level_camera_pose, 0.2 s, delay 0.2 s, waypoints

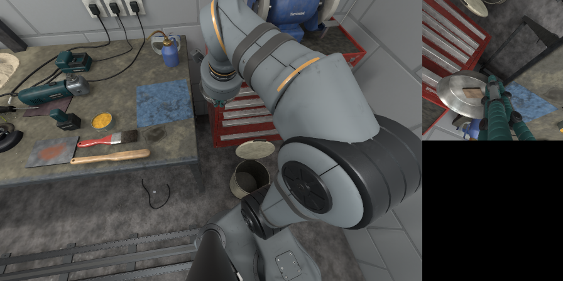R 27 409 354, 0 94 33, -3 33 -94, 7. Base. Camera 1393, 0 89 45, 100 0 0
R507602339500594533497533406007 B500500500

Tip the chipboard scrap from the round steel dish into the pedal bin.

R531607333509596527468528409000
